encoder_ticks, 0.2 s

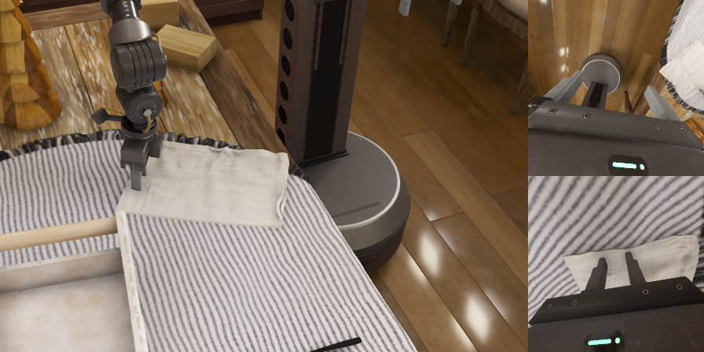R joints 97 82 -116 85 -74 -1 33, 361 -673 15, -4 -8 -100, -87 50 0, 33. L joints 141 -15 -113 80 -60 55 -171, 448 -89 352, 0 0 -100, 0 -100 0, 110. Torso joints 656. Camera 1446 -900 1037, -66 31 -68, 40 92 3
3153,2978,729,3011,1205,2031,2422,33,3651,1881,758,2954,1364,2671,102,110,656

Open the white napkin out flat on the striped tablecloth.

3150,2976,727,3008,1207,2035,2420,33,3651,1879,757,2952,1364,2672,101,110,655
